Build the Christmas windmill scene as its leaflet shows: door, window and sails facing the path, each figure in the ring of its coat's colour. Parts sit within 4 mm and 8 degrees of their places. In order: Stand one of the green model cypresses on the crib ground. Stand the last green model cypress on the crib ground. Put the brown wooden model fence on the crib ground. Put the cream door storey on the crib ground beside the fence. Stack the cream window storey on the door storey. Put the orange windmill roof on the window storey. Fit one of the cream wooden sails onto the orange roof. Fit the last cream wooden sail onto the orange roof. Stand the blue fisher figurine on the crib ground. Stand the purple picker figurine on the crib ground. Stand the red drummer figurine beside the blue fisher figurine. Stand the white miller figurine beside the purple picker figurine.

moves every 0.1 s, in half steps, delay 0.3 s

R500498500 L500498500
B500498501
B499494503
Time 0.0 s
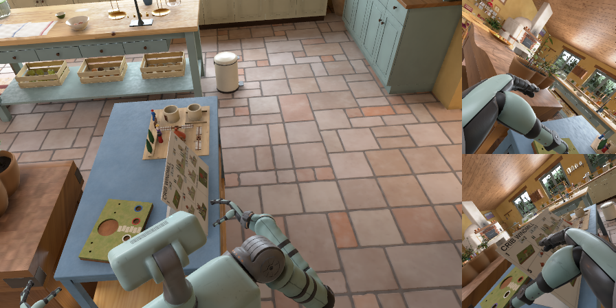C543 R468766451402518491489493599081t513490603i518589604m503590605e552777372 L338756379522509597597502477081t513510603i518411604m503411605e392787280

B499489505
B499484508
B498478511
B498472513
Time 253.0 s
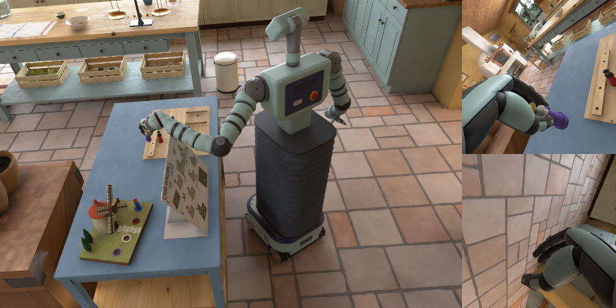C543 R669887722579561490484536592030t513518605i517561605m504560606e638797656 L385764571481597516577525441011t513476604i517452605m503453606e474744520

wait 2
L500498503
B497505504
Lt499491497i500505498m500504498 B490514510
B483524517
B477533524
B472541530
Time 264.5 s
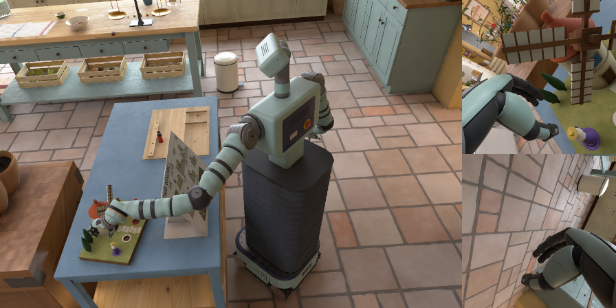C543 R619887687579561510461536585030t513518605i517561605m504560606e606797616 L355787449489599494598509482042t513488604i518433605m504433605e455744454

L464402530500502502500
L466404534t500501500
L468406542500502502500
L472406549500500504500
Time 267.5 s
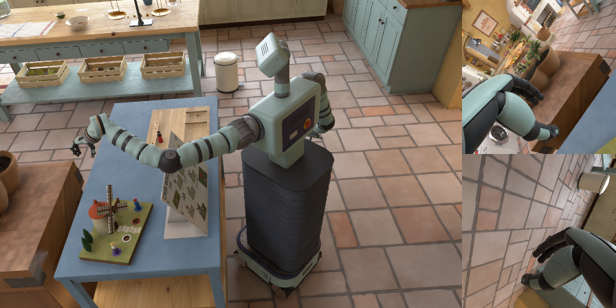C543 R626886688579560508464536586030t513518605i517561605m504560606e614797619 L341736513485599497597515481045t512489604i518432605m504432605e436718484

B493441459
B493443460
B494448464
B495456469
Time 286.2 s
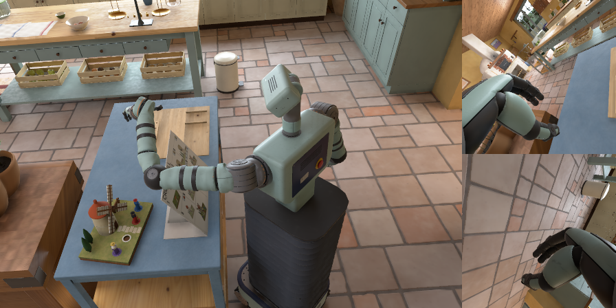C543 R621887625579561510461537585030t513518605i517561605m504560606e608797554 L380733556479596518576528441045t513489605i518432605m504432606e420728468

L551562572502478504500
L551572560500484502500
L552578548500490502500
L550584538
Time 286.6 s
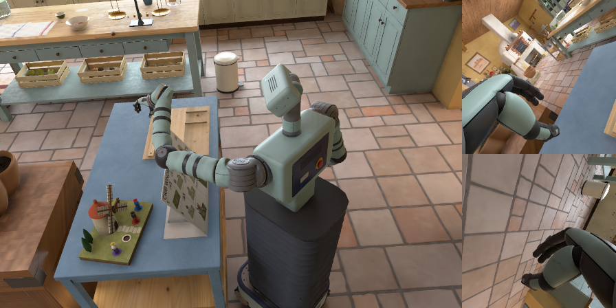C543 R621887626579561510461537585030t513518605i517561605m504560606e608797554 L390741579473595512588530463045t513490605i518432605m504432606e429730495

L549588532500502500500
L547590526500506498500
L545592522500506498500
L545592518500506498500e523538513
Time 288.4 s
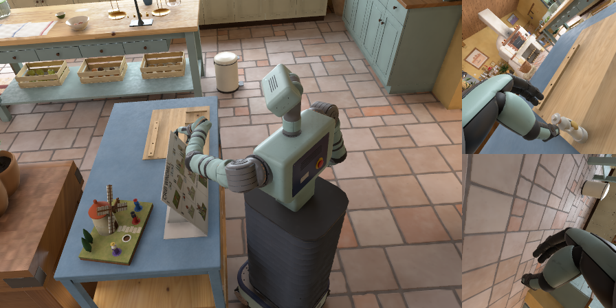C543 R621887626579561510461537585030t513518605i517561605m504560606e608797554 L418799597473596511588529462045t513490605i518432605m504432606e448755509

hold
hold
L500510498
L500526500
L502536500
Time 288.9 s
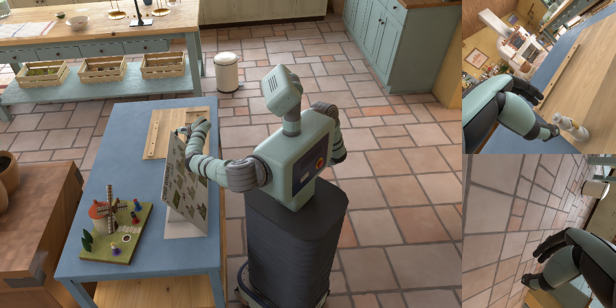C543 R621887626579561510461537585030t513518605i517561605m504560606e608797554 L418800597473596511588529462045t513490605i518432605m504432606e448755508

L500540498
L500534498
L500524498
hold
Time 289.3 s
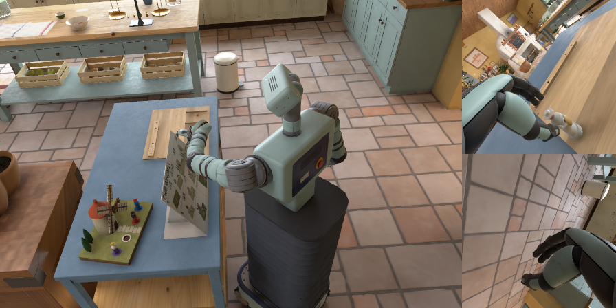C543 R621887626579561510461537585030t513518605i517561605m504560606e608797554 L418806598473596511588529462045t513490605i518432605m504432606e451757510

L502500496
hold
Lt500497500i500503500m500503500
Lt500495500i500505500m500505500
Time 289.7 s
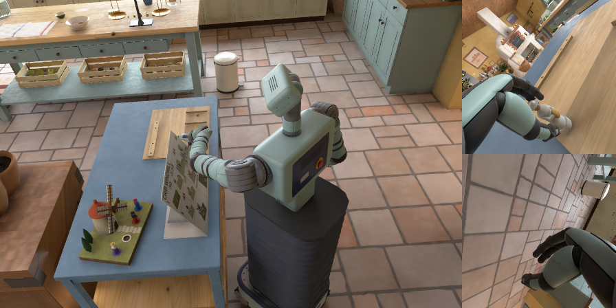C543 R621887626579561510461537585030t513518605i517561605m504560606e608797554 L417811598473596511588529462045t513490605i518432605m504432606e453758511

Li500505500m500505500
Lt500495500i500505500m500506500
Lt500495500i500505500m500506500
Li500505500m499506500
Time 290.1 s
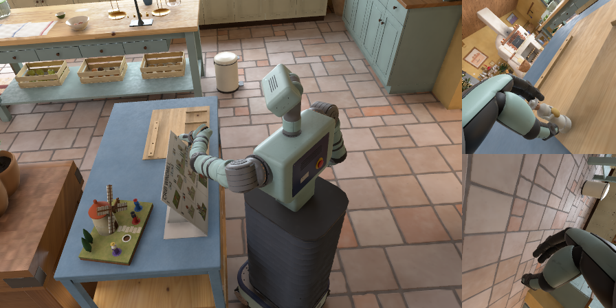C543 R621887626579561510461537585030t513518605i517561605m504560606e608797554 L418811598473596511588529462039t513487605i518435605m504435606e453758510

Lt500495500i500505500m499506500
Lt500495500i500505500m500506500
Lt500495500i500505500m500506500
Lt500495500i500505500m500506500
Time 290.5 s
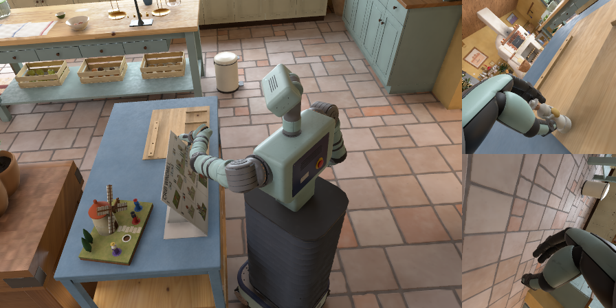C543 R621887626579561510461537585030t513518605i517561605m504560606e608797554 L418811598473596511588529462027t513481605i518441605m503443606e453758510

Lt499495500i500505500m500506500
Li500501500m500506500
Lt500500499
Lt500494498i500504499m500502499
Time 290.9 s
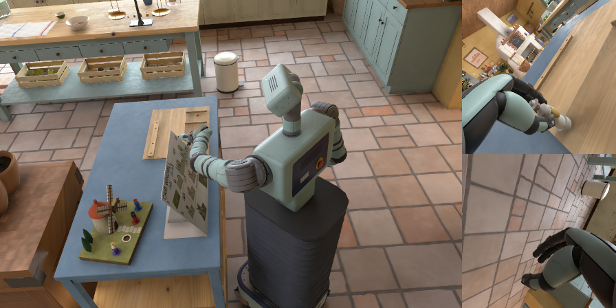C543 R621887626579561510461537585030t513518605i517561605m504560606e608797554 L418811598473596511588529462016t513477605i518446606m503450606e453758510

Lt501490497i499507498m500502498
hold
hold
hold
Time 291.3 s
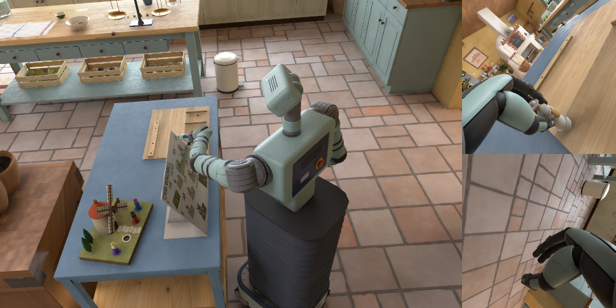C543 R621887626579561510461537585030t513518605i517561605m504560606e608797554 L418811598473596511588529462015t513476605i518447605m503452606e453758510

L500478498m501503499
L498458498e480482495
L494436494t500490498e472474491
L490414492i500506498m500503498e471472489
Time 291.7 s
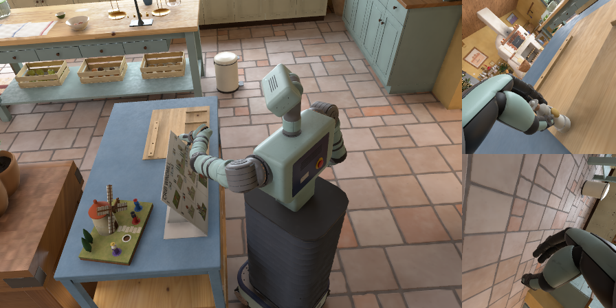C543 R621887626579561510461537585030t513518605i517561605m504560606e608797554 L418811598473596511588529462014t513476604i517447605m503451605e453758510

L484402489500498500500t501488497i500507498e471468489
L479398487m500504498e470464491
L477396485500496500500e472462491
L475396483e476460493
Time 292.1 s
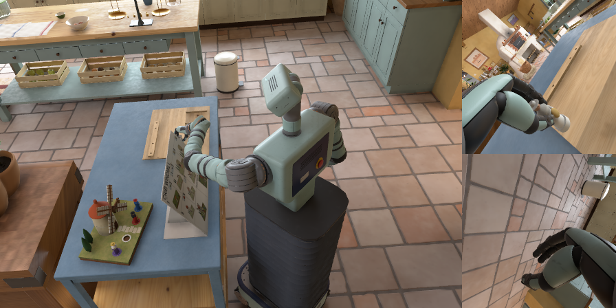C543 R621887626579561510461537585030t513518605i517561605m504560606e608797554 L415793597473595512588530462013t513475605i518448605m503451605e445752507

L475400479500496500500e478462491
L473400475e478460489
L471400469500498502500e477460485
L472400465e477460483
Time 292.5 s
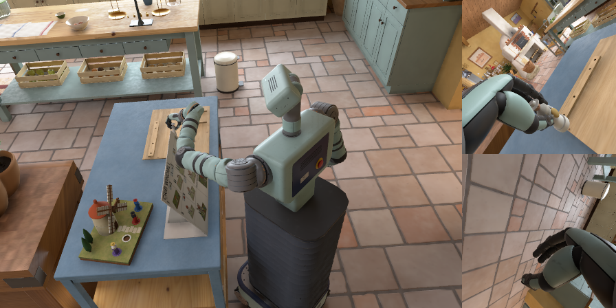C543 R621887626579561510461537585030t513518605i517561605m504560606e608797554 L411773594473596511589530464013t513475605i518448605m503452605e440746506

L474404461500504500500e475460477
L472406457500508500500e473462469
L472408451500510500500e472462463
L473412443500514498500
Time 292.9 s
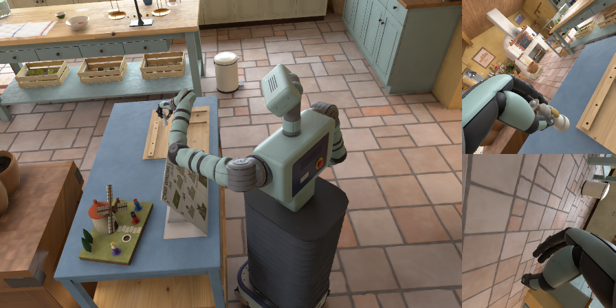C543 R621887626579561510461537585030t513518605i517561605m504560606e608797554 L404751587472595511589530465013t513475605i518448605m503452605e435737502

L475416435498516498500
L477422429498518498500
L480432419500522498500
L482442411498524498500
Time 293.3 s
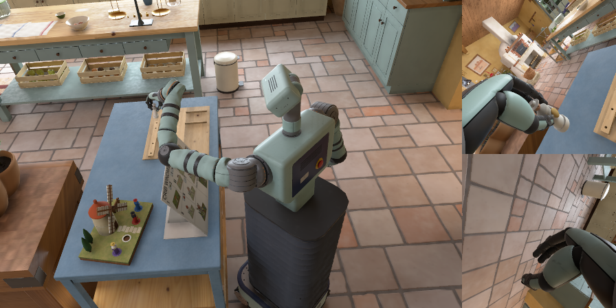C543 R621887626579561510461537585030t513518605i517561605m504560606e608797554 L398731576474595514585530456013t513475605i518448605m503452605e428729493

L485458403498524496500
L487472397498526496500
L491490395496526496500
L493504394496526496500
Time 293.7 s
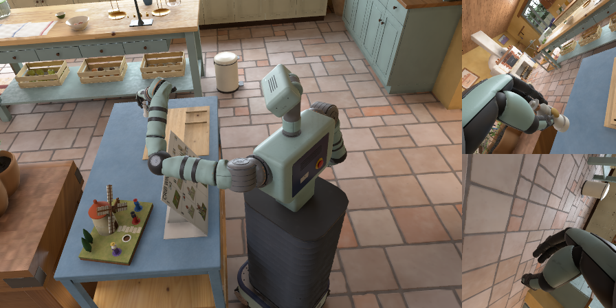C543 R621887626579561510461537585030t513518605i517561605m504560606e608797554 L394717556478596518575528440013t513475605i518448605m503452605e421724473

L495516396496526496500
L497528398496526496500
L497538402496526496500
L496546406496522496500e528542411
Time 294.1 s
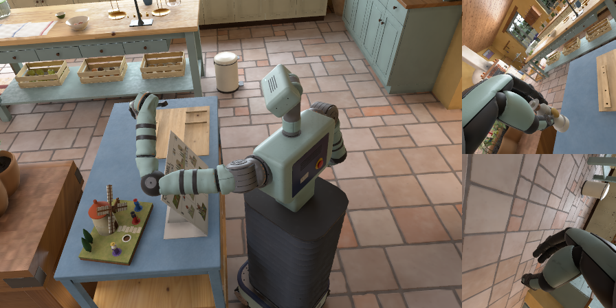C543 R621887625579561510461536585030t513518605i517561605m504560606e608797554 L392717535483596520563526427013t513475605i518448605m503452605e420726455

L496552410496520496500e532546423
L494558412496518496500e535546432
L492562414496514498500e537550442
L490566419496508498500e538554450
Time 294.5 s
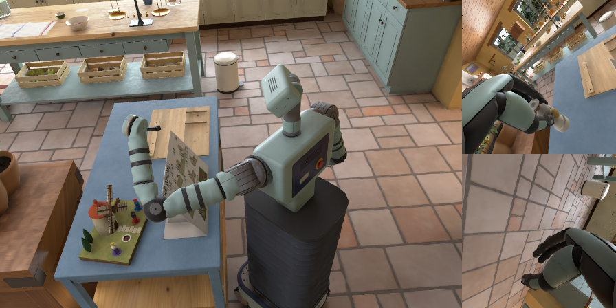C543 R621887625579561510461536585030t513518605i517561605m504560606e608797554 L391726514488597521549524416013t513475605i518448605m503452605e424733433

L487566425496506498500e538554460
L487560433496504498500e535548470
L490548451
L492534468498500498500
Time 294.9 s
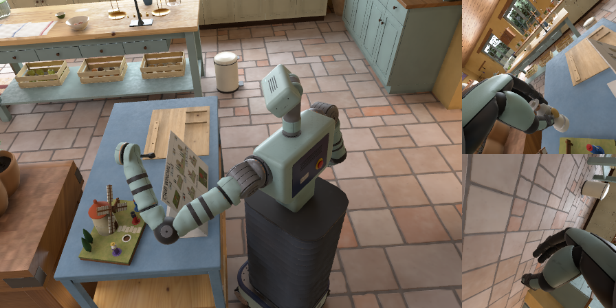C543 R621887625579561510461536585030t513518605i517561605m504560606e608797554 L389740496490597520541522411013t513475605i518448605m503452605e432745419

L497518484
hold
L502498500498500500500
hold
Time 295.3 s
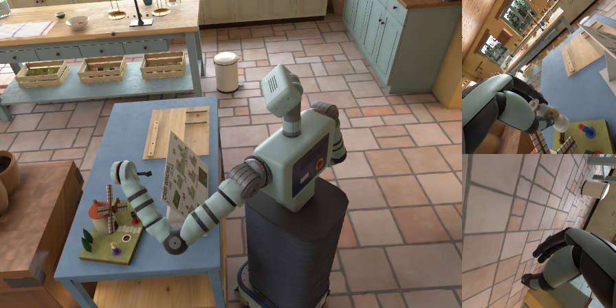C543 R621887625579561510461536585030t513518605i517561605m504560606e608797554 L387749486492598520539521411013t513475605i518448605m503452605e438754415

hold
hold
L502498502
hold
hold
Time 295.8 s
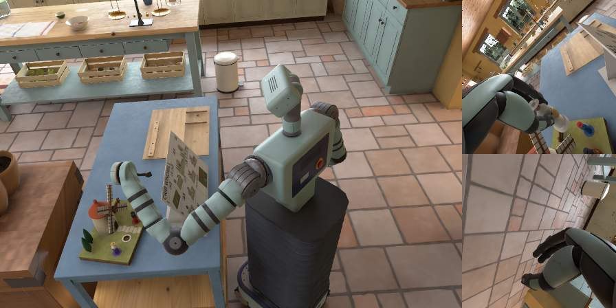C543 R621887625579561510461536585030t513518605i517561605m504560606e608797554 L387750486492598519539520410013t513475605i518448605m503452605e439754414

hold
R502502500e498506498 L502500500e503490488
R502516500e492522494 L502516500e506478468
R502532498e488540491 L502534500e508480460
R502544498e486548495 L500544500i499507498m500503499e508490466
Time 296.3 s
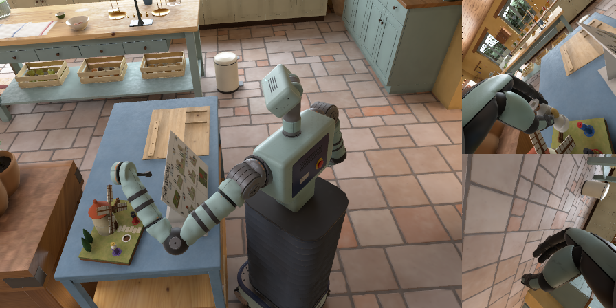C543 R621887625579561510461536585030t513518605i517561605m504560606e608797554 L386750486492598519539520410013t513475605i518448605m503452605e439754415

R502550500e482548501 L500546502e507500476
R502544500e486546499 L502540502e505508484
R500536500e492544494 L504532500e503514488
R498526502e497544488 L504524498e502514492
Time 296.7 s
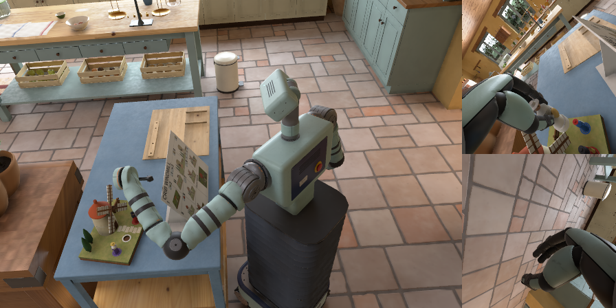C543 R621894625579561510461537585030t513518605i517561605m504560606e605804553 L386758486492598518539520410013t513475605i518448605m503452605e440750407

R498512504e499534484 L504508496e500504494
Re498514490 Le500496496
hold
hold
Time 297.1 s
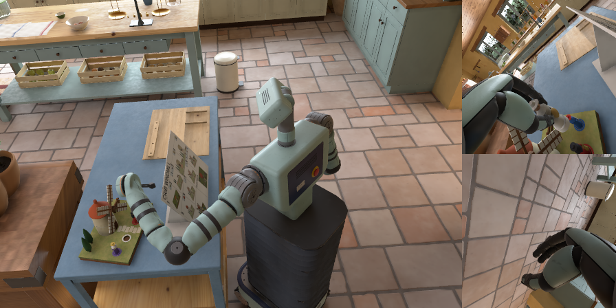C543 R621903625579561510461537585030t513518605i517561605m504560606e603814552 L386766486492598519539520410013t513475605i518448605m503451605e441753404

hold
hold
Le496522508
Le491554520
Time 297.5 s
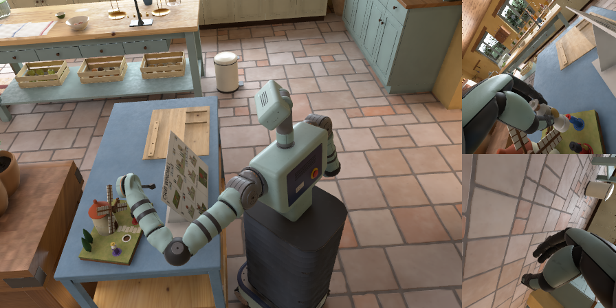C543 R621904626579561510461536585030t513518605i517561605m504560606e603816551 L387766486492598519539520410013t513475605i518448605m503451605e441752404

Le486570533
Le486572541
Le486566547
Le490544536
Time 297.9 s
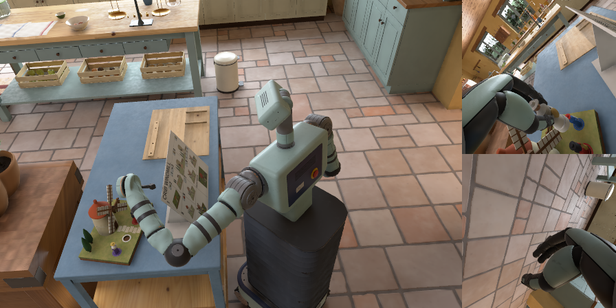C543 R621904626579561510461536585030t513518605i517561605m504560606e603816551 L387766486492598519539521410013t513475605i518448605m503451605e440762408

hold
L504496500
hold
hold
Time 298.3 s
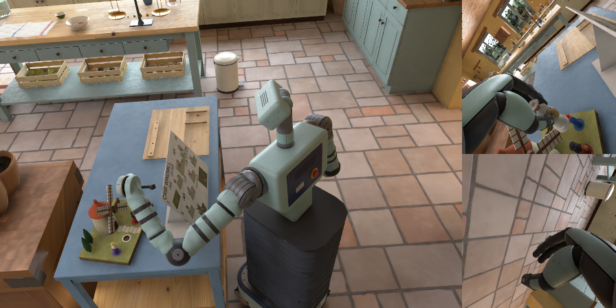C543 R621904626579561510461537585030t513518605i517561605m504560606e603816551 L386766486492598519539521410013t513475605i518448605m503451605e438772415

L490506490502500500500
L481518475504498502500
L480536457508498504500
L479554443510498504500e538564502
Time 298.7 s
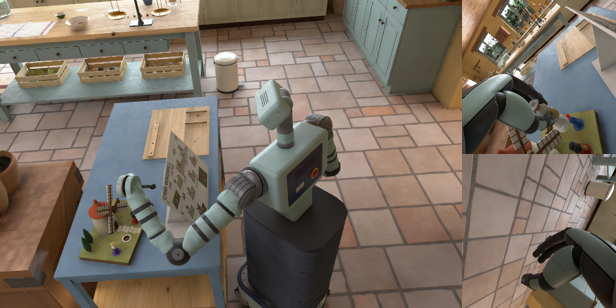C543 R621904626579561510461536585030t513518605i517561605m504560606e603816551 L387766486492598519539520410013t513475605i518448605m503451605e438772415

L479566435508498504500e540562506
L477572435504502502500e534548506
L469576444494506498500e514524509
L460578456488508495500e491506514
